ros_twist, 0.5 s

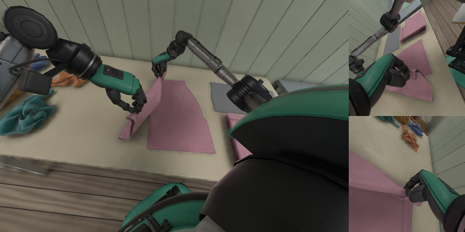R 619 -328 86, 0 0 -100, 77 64 0, 0, tips 9 49 120, 18 57 125, 3 61 127, -13 53 122, -27 54 110. L 377 -90 186, 0 0 -100, 37 93 0, 0, tips 15 -48 120, 18 -61 125, 5 -58 124, -12 -55 122, -27 -56 109. Base. Head -35 45. Camera 131 -47 462, 46 -41 -79, -57 -82 9

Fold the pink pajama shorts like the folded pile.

right_twist: {linear: {x: 0.000, y: 0.000, z: 0.000}, angular: {x: 0.00, y: 0.00, z: 0.00}}
right_gripper: {position: 0.000}
right_thumb: {thumb_x: 0.000, thumb_y: 0.000, thumb_z: 0.000}
right_index: {index_x: 0.000, index_y: 0.000, index_z: 0.000}
right_middle: {middle_x: 0.000, middle_y: 0.000, middle_z: 0.000}
right_ring: {ring_x: 0.000, ring_y: 0.000, ring_z: 0.000}
right_little: {little_x: 0.000, little_y: 0.000, little_z: 0.000}
left_twist: {linear: {x: 0.000, y: 0.000, z: 0.000}, angular: {x: 0.00, y: 0.00, z: 0.00}}
left_gripper: {position: 0.000}
left_thumb: {thumb_x: 0.000, thumb_y: 0.000, thumb_z: 0.000}
left_index: {index_x: 0.000, index_y: 0.000, index_z: 0.000}
left_middle: {middle_x: 0.000, middle_y: 0.000, middle_z: 0.000}
left_ring: {ring_x: 0.000, ring_y: 0.000, ring_z: 0.000}
left_little: {little_x: 0.000, little_y: 0.000, little_z: 0.000}
cmd_vel: {linear: {x: -0.056, y: -0.065}, angular: {z: 0.000}}
head: {pan: 0.00, tilt: 0.00}
